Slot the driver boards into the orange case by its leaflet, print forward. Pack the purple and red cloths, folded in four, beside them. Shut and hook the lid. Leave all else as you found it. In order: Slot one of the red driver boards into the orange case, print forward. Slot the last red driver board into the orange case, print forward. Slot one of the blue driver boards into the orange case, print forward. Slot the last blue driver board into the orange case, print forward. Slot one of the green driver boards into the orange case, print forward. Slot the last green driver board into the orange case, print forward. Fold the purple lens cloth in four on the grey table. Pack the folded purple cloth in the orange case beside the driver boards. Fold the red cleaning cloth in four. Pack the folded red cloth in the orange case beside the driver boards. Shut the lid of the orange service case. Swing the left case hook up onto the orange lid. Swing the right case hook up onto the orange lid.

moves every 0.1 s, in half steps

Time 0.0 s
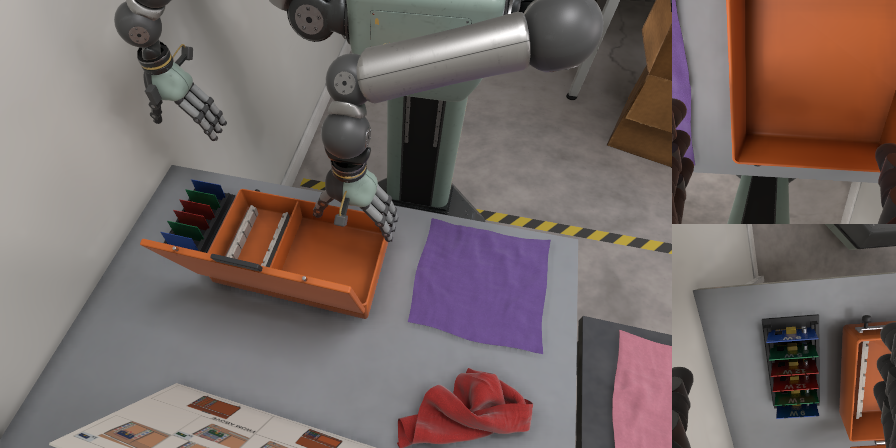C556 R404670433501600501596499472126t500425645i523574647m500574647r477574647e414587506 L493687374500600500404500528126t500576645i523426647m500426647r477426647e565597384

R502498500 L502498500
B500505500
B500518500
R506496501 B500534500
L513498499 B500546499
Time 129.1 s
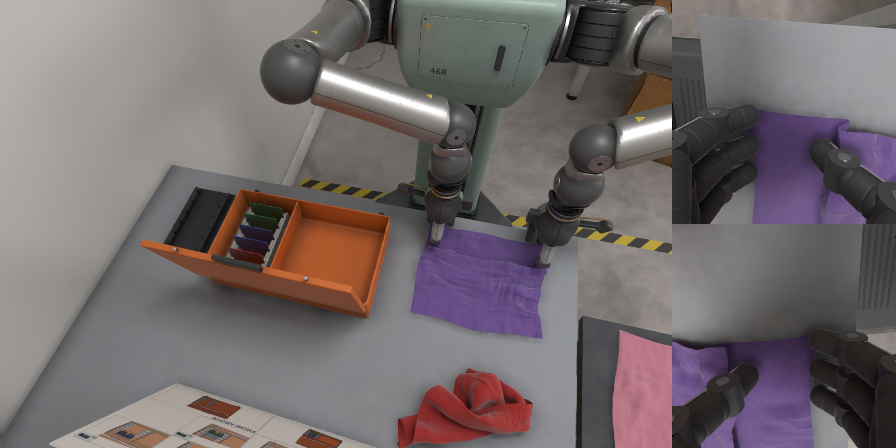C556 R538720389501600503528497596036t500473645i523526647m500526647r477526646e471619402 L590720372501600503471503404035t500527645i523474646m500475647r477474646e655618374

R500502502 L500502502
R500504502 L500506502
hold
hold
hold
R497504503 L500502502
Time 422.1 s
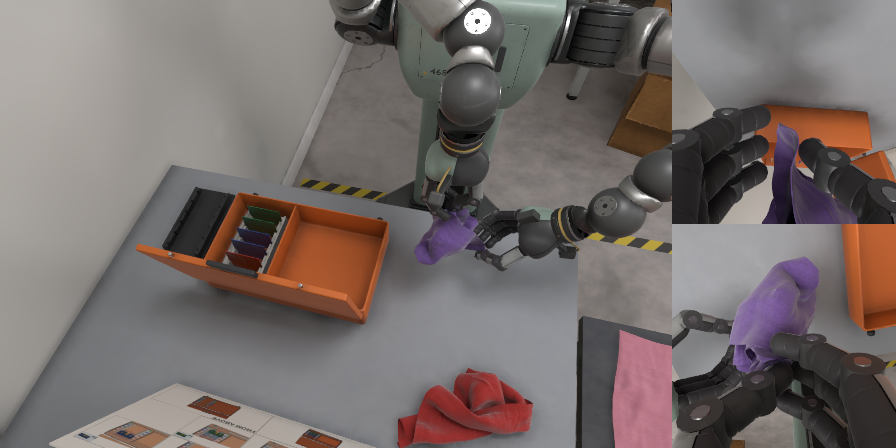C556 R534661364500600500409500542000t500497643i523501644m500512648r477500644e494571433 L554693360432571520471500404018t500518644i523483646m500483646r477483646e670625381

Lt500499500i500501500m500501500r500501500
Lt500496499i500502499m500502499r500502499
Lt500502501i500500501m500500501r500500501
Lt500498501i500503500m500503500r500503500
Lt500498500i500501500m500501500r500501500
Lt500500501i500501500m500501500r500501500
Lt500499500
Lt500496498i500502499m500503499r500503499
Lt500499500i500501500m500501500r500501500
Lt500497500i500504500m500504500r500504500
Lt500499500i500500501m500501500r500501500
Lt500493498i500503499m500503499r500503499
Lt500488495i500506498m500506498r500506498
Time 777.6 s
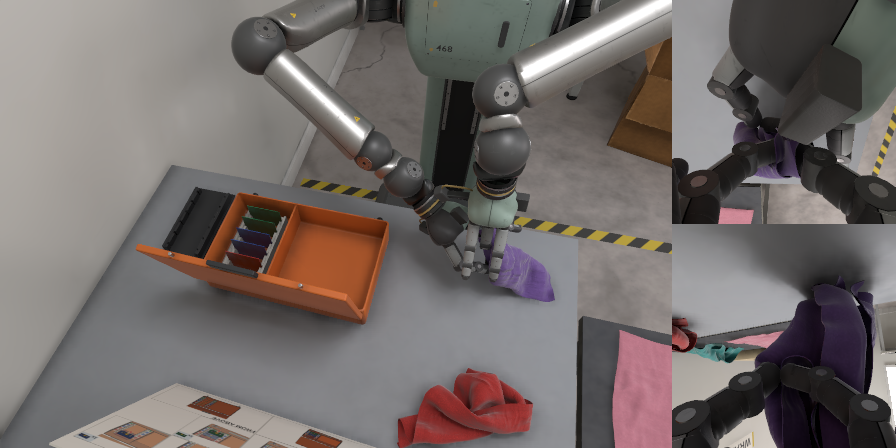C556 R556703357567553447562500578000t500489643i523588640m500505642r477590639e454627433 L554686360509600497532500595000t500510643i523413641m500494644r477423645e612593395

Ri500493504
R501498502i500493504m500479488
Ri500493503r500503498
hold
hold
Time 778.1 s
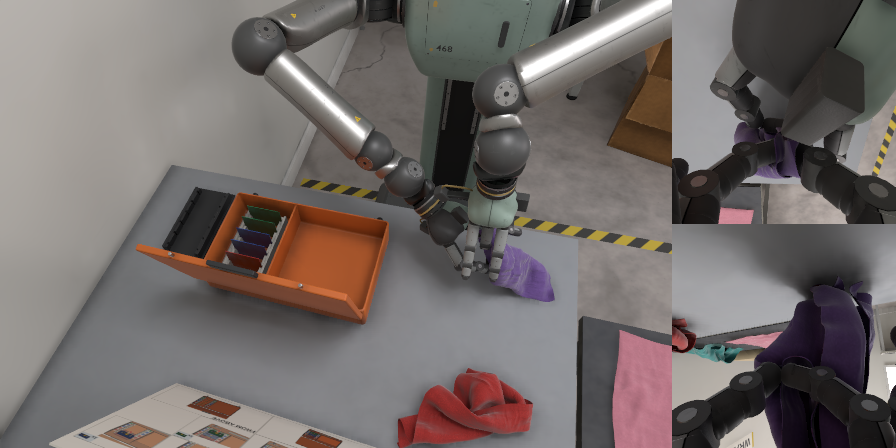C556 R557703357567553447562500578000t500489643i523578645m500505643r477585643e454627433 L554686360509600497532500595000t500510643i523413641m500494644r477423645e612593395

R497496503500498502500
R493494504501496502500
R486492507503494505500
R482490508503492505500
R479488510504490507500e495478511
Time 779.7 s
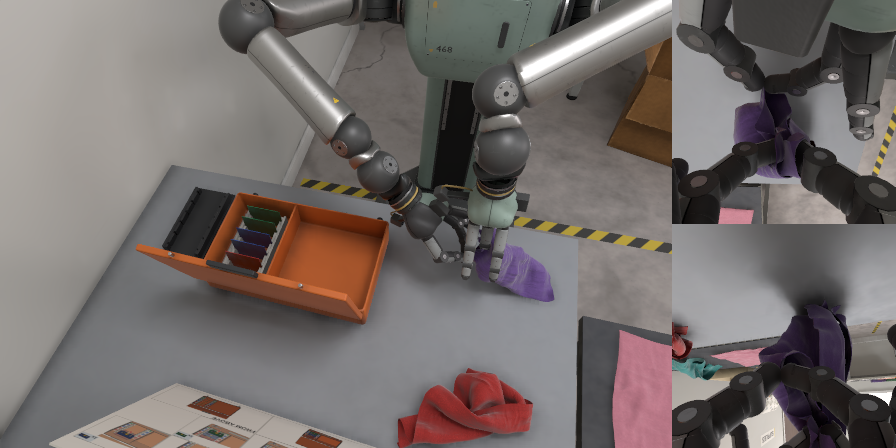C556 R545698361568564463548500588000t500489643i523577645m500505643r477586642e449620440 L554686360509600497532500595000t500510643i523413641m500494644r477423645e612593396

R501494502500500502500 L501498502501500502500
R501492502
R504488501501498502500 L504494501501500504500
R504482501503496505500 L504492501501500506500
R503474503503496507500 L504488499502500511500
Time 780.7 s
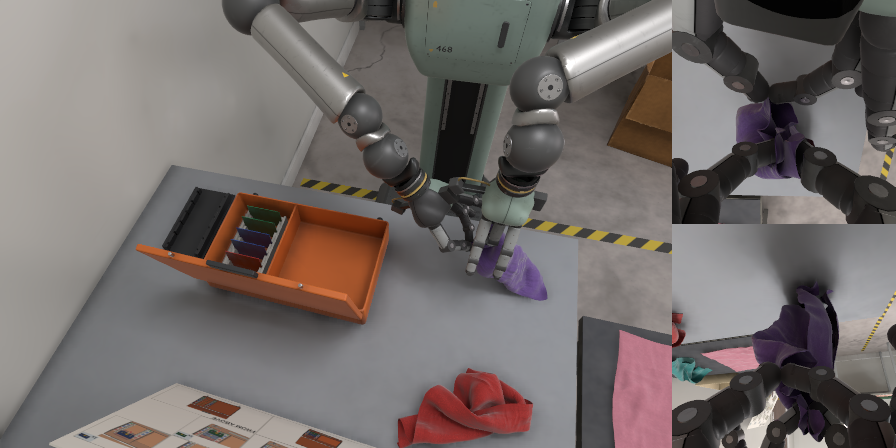C556 R546688362563572470542500591000t500489643i523577645m500505643r477586642e454610440 L556681360494600502532500595000t500510643i523413641m500494644r477423645e625593395

R501464502504494509500 L507480497503500513500
R501466502504496509500 L507480497505500514500
R501466502504496509500e527468498 L507478497505500514500e535518492
R501466502506496510500 L509476498503500513500e535520492
R502464500504496509500 L511476498503498513500
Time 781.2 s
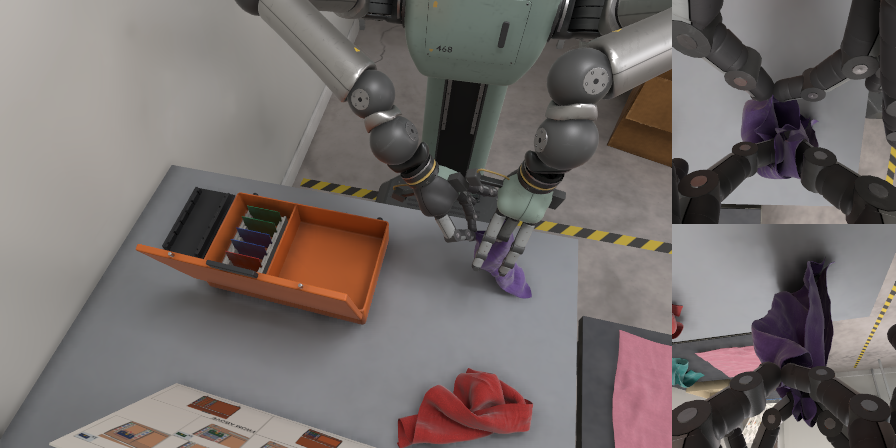C556 R546679362558578476538500592000t500489643i523577645m500505643r477586642e460602441 L557676359482598505532501595000t500510643i523413641m500494644r477423645e635596394

R501466502504496509500 L509474498505498514500
R501466504504496511500 L507472497505498514500
R500466502504496511500 L509472498504500511500
R501466502504496509500 L508472500504500511500
R501466502504496509500 L506470499505498514500
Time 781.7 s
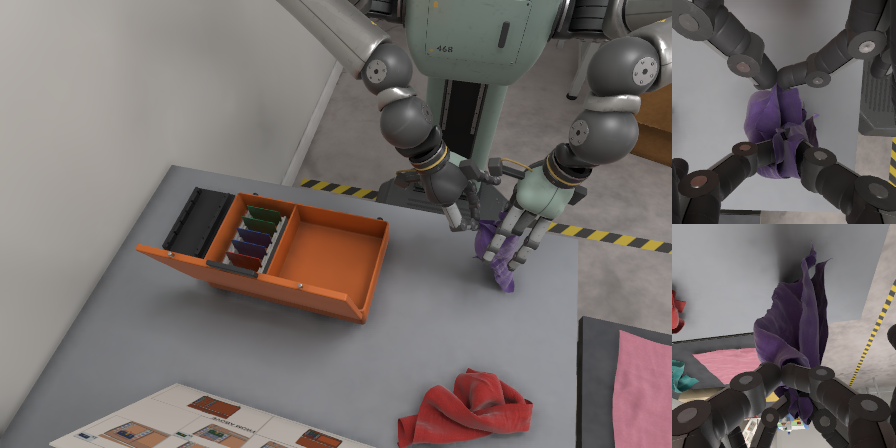C556 R546670362551584481535500594000t500489643i523577645m500505643r477586642e466594441 L559669358470595509531501595000t500510643i523413641m500494644r477423645e643597395

R500464502502498509500 L506470499505498514500
R501464504502498509500 L509472498505498514500
R499466504504498509500 L506472499506498512500
R499470504504498509500 L504472499504498511500
R500474502503498507500 L504476499502500509500
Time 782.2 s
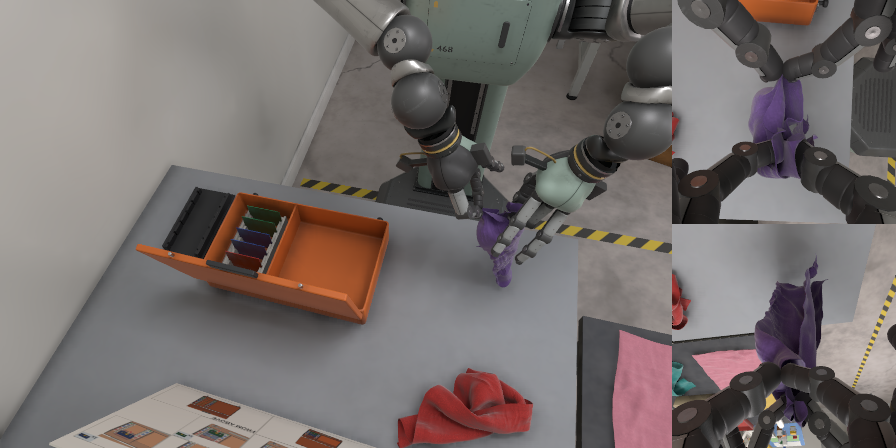C556 R545661363544588485533500594000t500489643i523577645m500505643r477586642e473588443 L561661357459590512529500596000t500510643i523413641m500494644r477423645e650600397

R499480504501498504500 L503482503503500507500
R497486503501498504500 L501486502503500505500
R499492504 L500490502501500504500
R500496502
hold
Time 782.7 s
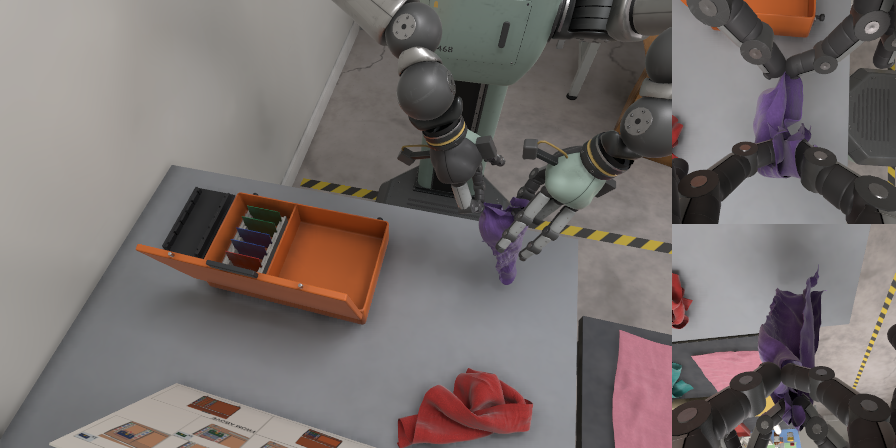C556 R546658363542590486531500595000t500489643i523577645m500505643r477586642e476586443 L562658356455588514529500596000t500510643i523413641m500494644r477423645e653600397

hold
hold
hold
hold
R497498503 L497498503
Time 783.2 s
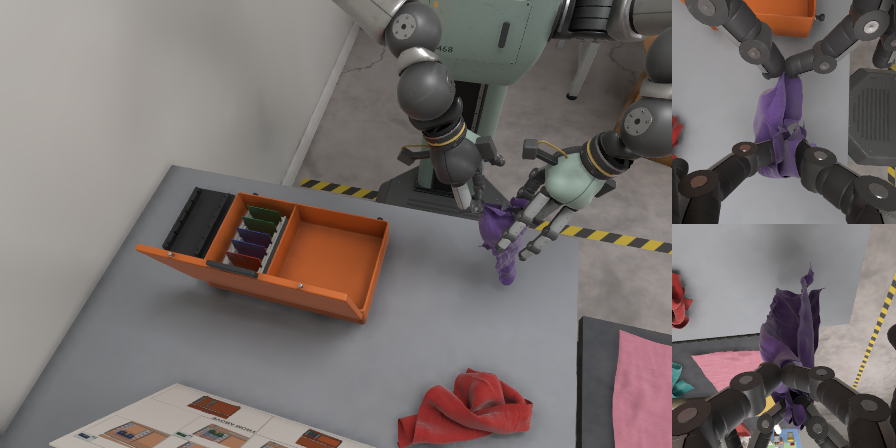C556 R546658363542590486532500595000t500489643i523577645m500505643r477586642e476586443 L562659357455588514529500596000t500510643i523413641m500494644r477423645e653600397

hold
hold
hold
hold
hold
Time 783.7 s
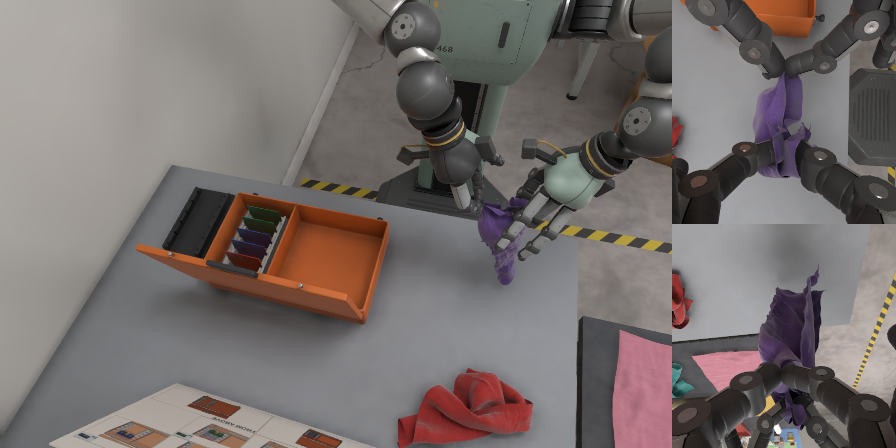C556 R545658363542590486532500595000t500489643i523577645m500505643r477586642e475586443 L561659357455588514529500596000t500510643i523413641m500494644r477423645e652600397

hold
hold
hold
hold
hold
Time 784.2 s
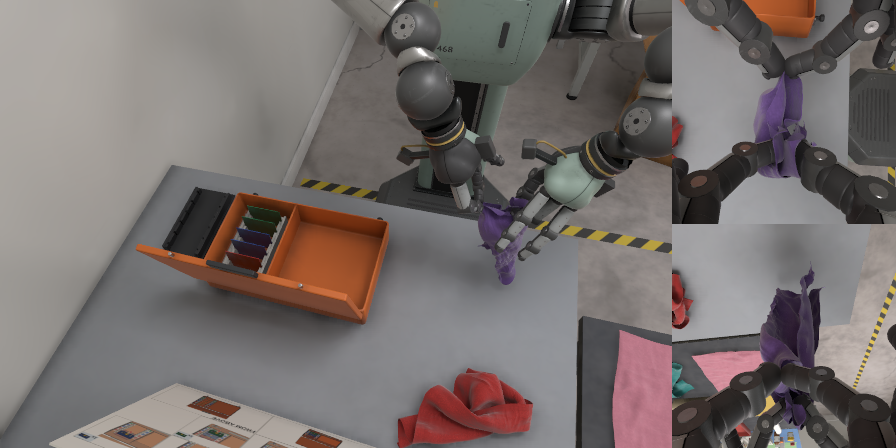C556 R545658363542590486532500595000t500489643i523577645m500505643r477586642e475586443 L561659357455588514529500596000t500510643i523413641m500494644r477423645e652600397

hold
hold
hold
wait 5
R499498504500500502500 L499498504501500502500
L500498502503500507500
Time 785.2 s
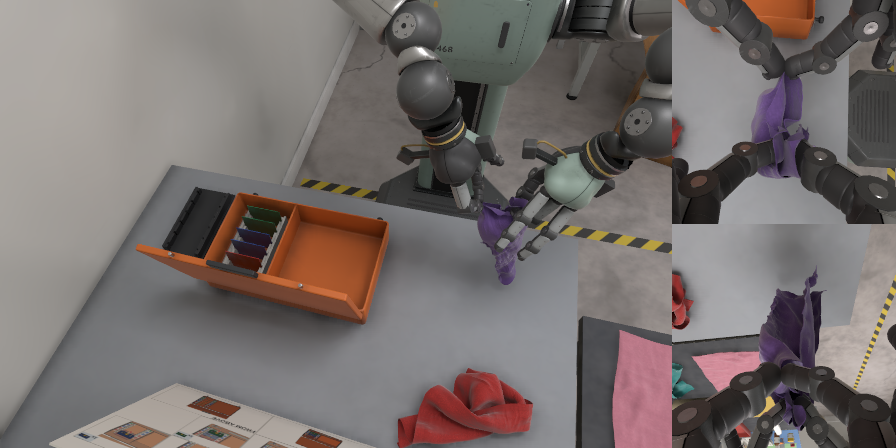C556 R545658363541590486531500595000t500489643i523577645m500505643r477587642e476586443 L561658357454587514529500596000t500510643i523413641m500494644r477423645e653601397

R500498502501500504500 L501498502503498513500
R500498502502500509500 L503498503506498518500
R501498502504500511500 L506498501507500522500e537532500
R503498503504500509500 L504498501507500524500
R501498502502500509500 L504498501507500524500
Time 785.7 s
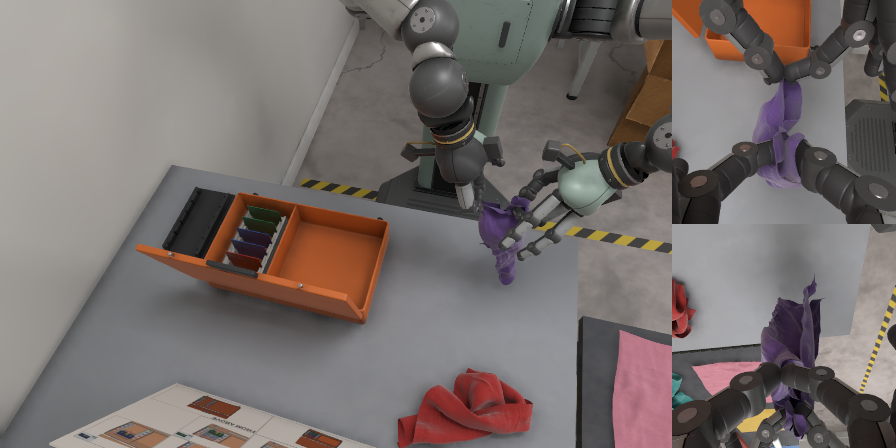C556 R546658363534593489532500595000t500489643i523577645m500505643r477587642e481584443 L562658357438576518528500596000t500510643i523413641m500494644r477423645e662608397

R500498502502500509500 L502498500507500524500
R497498503504500509500 L502496500507500524500
R499498504504500511500 L503498503507500524500
R501498502502500511500 L503500503507500522500
R500500502502500509500 L504498501507500522500
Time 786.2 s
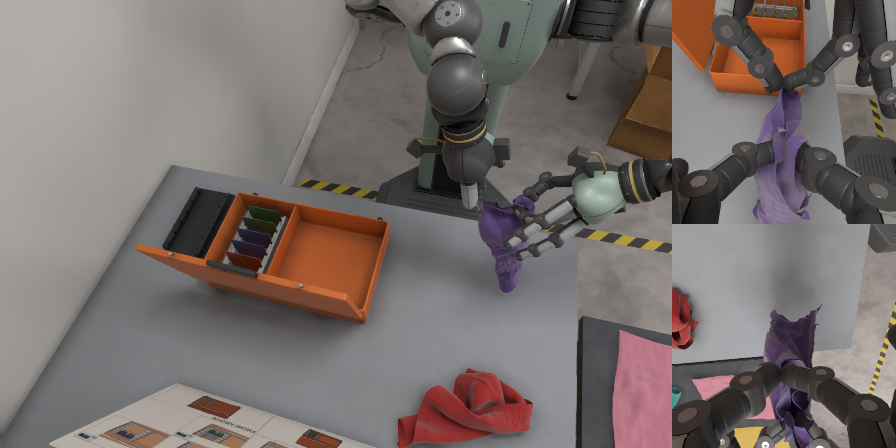C556 R546658363525596491531501595000t500489643i523577645m500505643r477587642e489581442 L563658356423560523528500596000t500510643i523413641m500494644r477423645e671620399

R498500501504500509500 L504498501507500522500
R498500501504500509500 L504500501507500522500
Rm500479488 L504500501505500515500
R499498504501500504500 L501498502502500509500
L497498503501500504500
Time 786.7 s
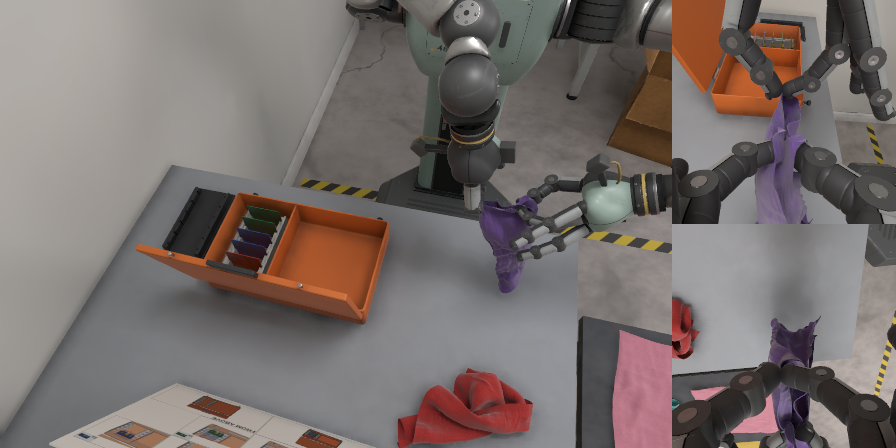C556 R546659363520598494531500595000t500489643i523577645m500505643r477587642e495580441 L564658356416548525529500596000t500510643i523413641m500494644r477423645e676628400

L497498503
hold
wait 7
R499498504 L499498504
R501498506 L499498506
R500498510 L500498510499500498500
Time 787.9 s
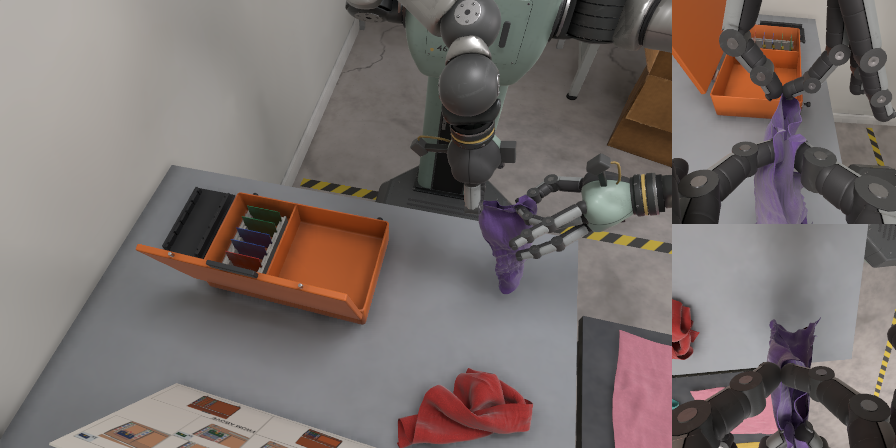C556 R546659363520598494531500595000t500489643i523577645m500505643r477587642e495580441 L564658356415547525529500596000t500510643i523413641m500494644r477423645e677629400

R501498513499500498500 L501498513
R503498515 L503498515497502497500
R504498517 L504498517495502497500
R505498522 L505498522495502495500
R507496524499500498500e491494510 L507498524496502493500
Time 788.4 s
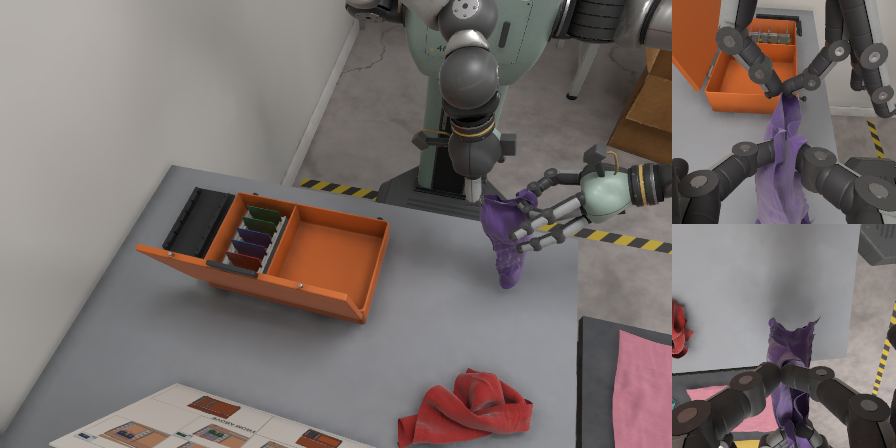C556 R547659367520598493531500595000t500489643i523577645m500505643r477587642e493579443 L565658360417551525530502595000t500510643i523413641m500494644r477423645e678628402

R506498528 L506498528494504492500e508482510
R505498532499500496500 L507498530492504492500e509482512
R508498535 L508498535492504492500
R510498535499498496500 L508500537492504490500
R511498540 L509500539492504490500
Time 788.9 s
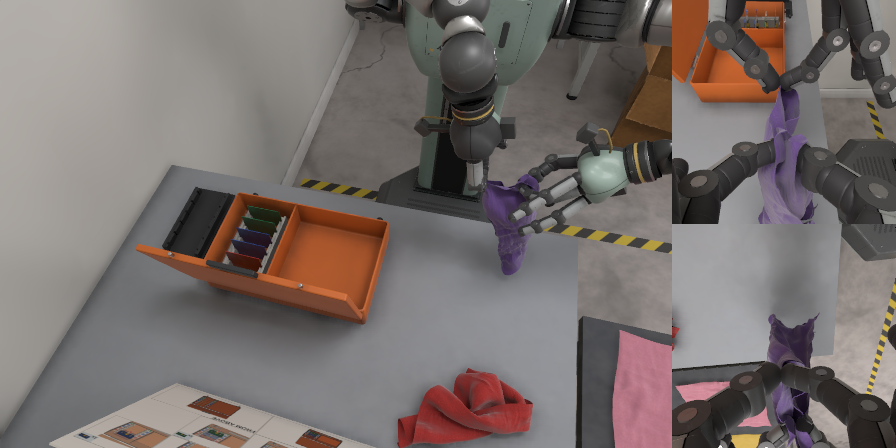C556 R549659375523597492531500595000t500489643i523577645m500505643r477587642e487578447 L567658368422558524533506594000t500510643i523413641m500494644r477423645e681625406

R511498542499500496500 L511500540490504489500
R512498544499500496500 L511500542490504489500
R512498544499498496500 L510500545491504488500
R510498543501498496500 L510500545494506488500
R510498543503500495500 L512500546496506491500
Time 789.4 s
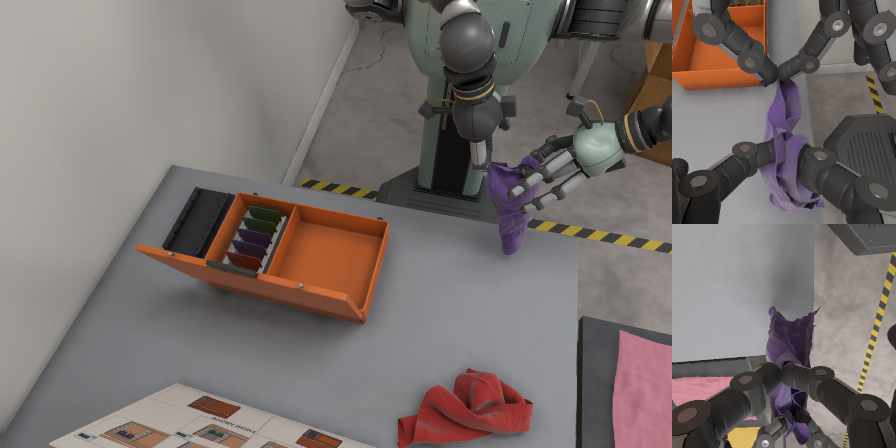C556 R552659386527596492530500595000t500489643i523577645m500505643r477587642e480577451 L570659379429567522537510592000t500510643i523413641m500494644r477423645e684623409

R511500548506500493500e479502510 L512502546498506491500
R513502548506500493500 L513502548498506491500
R513502548506500493500 L511502548500508492500
R512504546506500493500 L512502546500506492500
R509506541506500493500 L509502541498506491500
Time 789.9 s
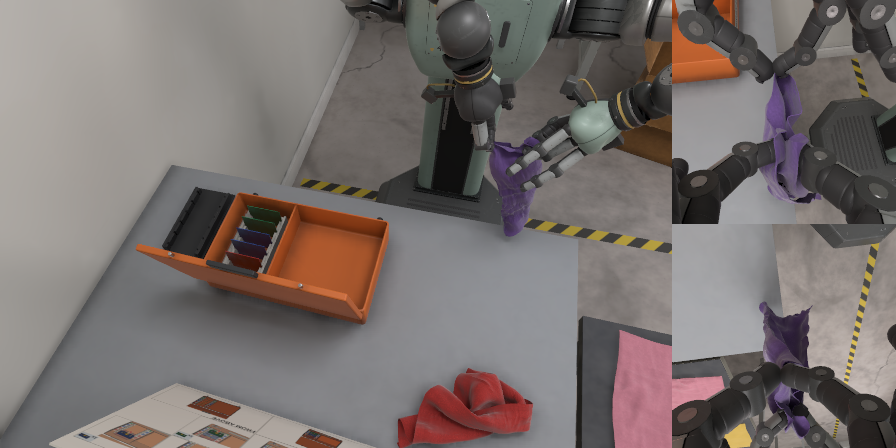C556 R556659398532595496530494595000t500489643i523577645m500505643r477587642e474578454 L574660391436573524543508590000t500510643i523413641m500494644r477423645e686623412

R510508537506500493500 L510506537498506491500e501488506
R509510533505500495500 L507510532500506492500
R506516528505500495500 L506514528502504492500
R505526524505500495500 L505524524504502491500
R505534522506500493500 L505534522504502491500
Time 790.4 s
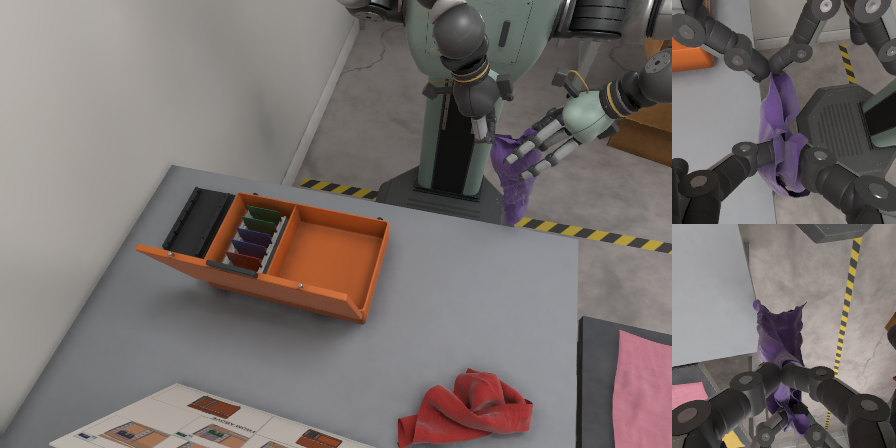C556 R558664406537593501530488595000t500489643i523577645m500505643r477587642e469582452 L576664399443577527547504588000t500510643i523413641m500494644r477423645e686621413

R504540519505500495500e489520485 L504540519504502491500
R501546515505502495500e491520484 L503544515504500493500
R500546510 L500544510503500495500
R499538506502500499500 L499538506501500496500
R499522504 L499524504
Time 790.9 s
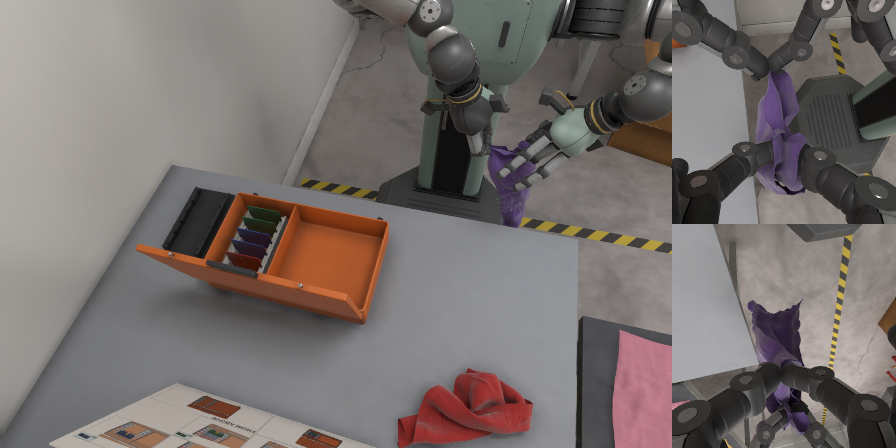C556 R559676409540592504530483594000t500489643i523577645m500505642r477587642e467587448 L577676402448580530548498588000t500510643i523413641m500494644r477423645e685624411

hold
R499500504
hold
hold
R498518501 L498516501499502498500
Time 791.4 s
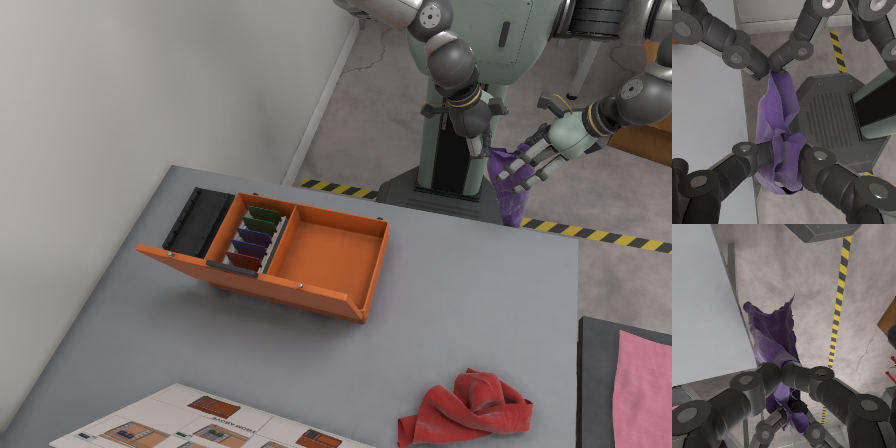C556 R559677409540592504530483594000t500489643i523577645m500505642r477587642e467587447 L577677402448580530548498588000t500510643i523413641m500494644r477423645e685624411

R498536501 L500536502499502496500
R498544501 L500544502
R500546502 L500544502499500498500
R500544502 L500544502499500498500e494504492
R499544504 L497544503499500498500
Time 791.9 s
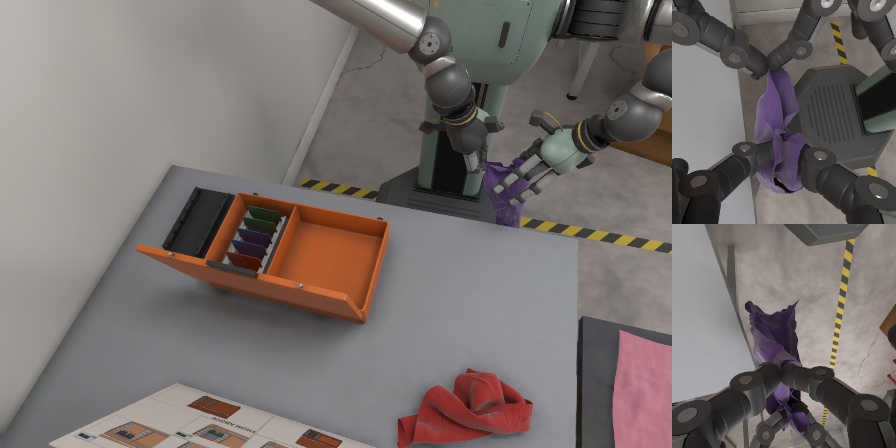C556 R559688408540592505529482594000t500489643i523577645m500505642r477587642e468593442 L577688402450581530549497587000t500510643i523413641m500494644r477423645e684626408

R499544504e505518481 L497542503499500498500
R497542503e506516483 L500542502499500496500
R498540501e504518482 L500538502
R500538502e505520481 L498538501499500498500
R498534501498502500500 L498534501
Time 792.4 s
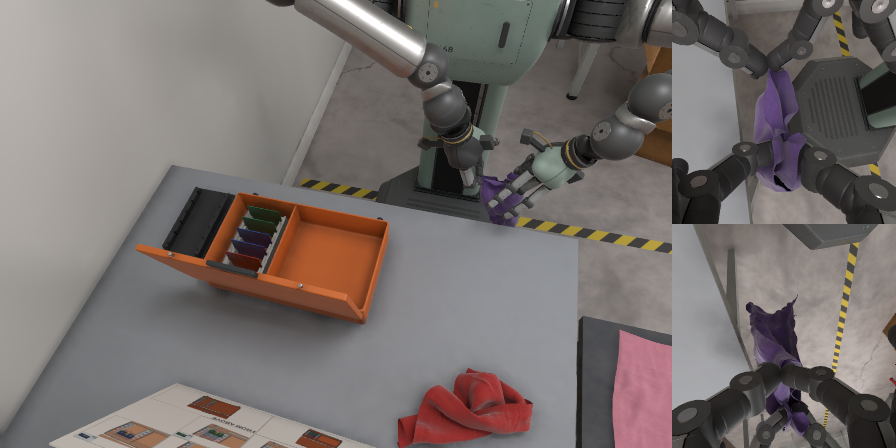C556 R559700408540592505529482594000t500489643i523577645m500505642r477587642e469598437 L577700402452583529549497587000t500510643i523413641m500494644r477423645e682629405

R498532500 L498532500499500498500
R494530490498500501500 L496530491496500499500
R490530479498500501500 L492528480
R489526469496500501500 L489526469496500501500
R486522462496500501500 L486522462
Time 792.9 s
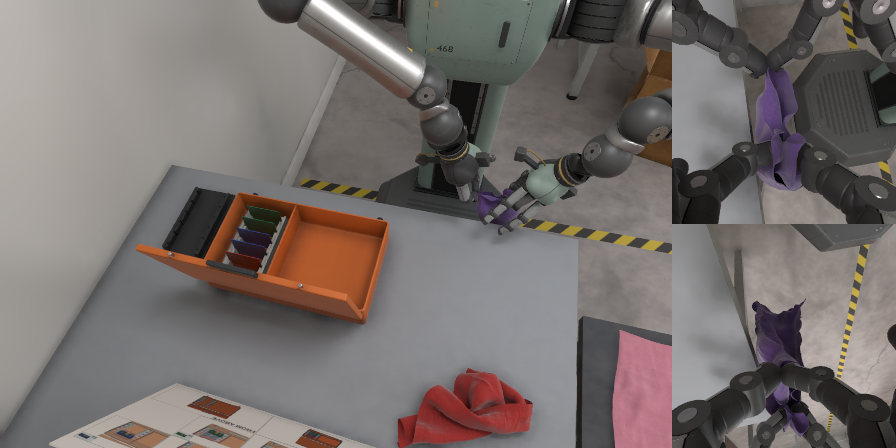C556 R558708404540592503530485594000t500489643i523577645m500505643r477587642e470603433 L576708397453584528549499587000t500510643i523413641m500494644r477423645e679631402

R484518461496500501500 L486516462
R486512464496500501500e506508491 L488512464498498500500
R487508466496500501500e510504492 L488508464496496501500
R487506466496500501500 L487506466496496501500
R487506466496500501500 L487506466498496500500
